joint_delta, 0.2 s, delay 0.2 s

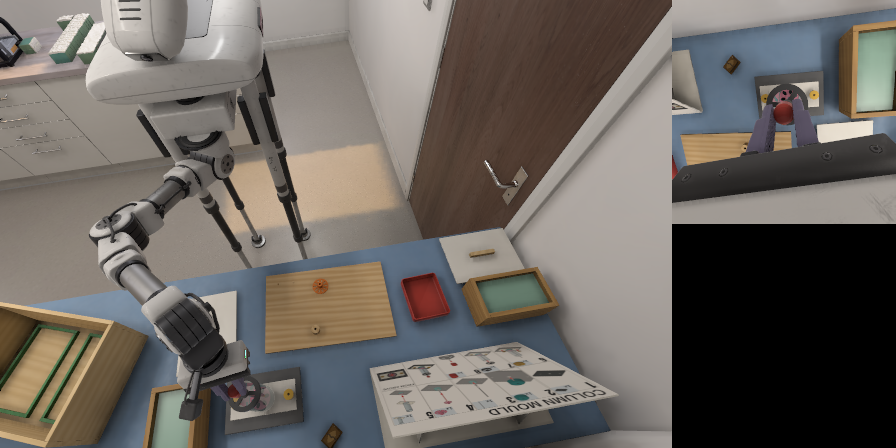R joints 31 105 -78 74 -91 91 37, 892 85 254, 32 3 -95, 13 -99 1, 22. Torso joints 664. Base. Camera 984 314 932, -55 3 -83, 15 99 -5

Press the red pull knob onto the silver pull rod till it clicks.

R503493498505499494502478 B500500500
